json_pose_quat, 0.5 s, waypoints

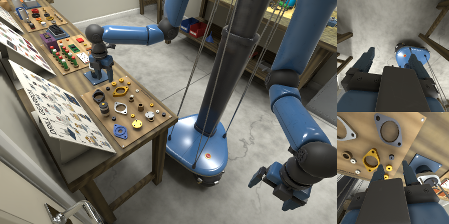R 417 -419 884, 0 0 -100, 38 -92 0, 51. L 476 404 924, 0 0 -100, 0 -100 0, 94. Base. Camera 832 242 1484, -56 -36 -75, -61 79 7
{"right": {"position": [0.417, -0.419, 0.884], "rotation": [0.001, 0.981, 0.194, -0.002], "gripper": 0.051}, "left": {"position": [0.476, 0.404, 0.924], "rotation": [0.000, -1.000, 0.000, 0.000], "gripper": 0.094}, "base": [0.000, 0.000, 0.000]}

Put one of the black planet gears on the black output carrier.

{"right": {"position": [0.419, -0.416, 0.866], "rotation": [-0.002, 0.984, 0.176, 0.000]}}
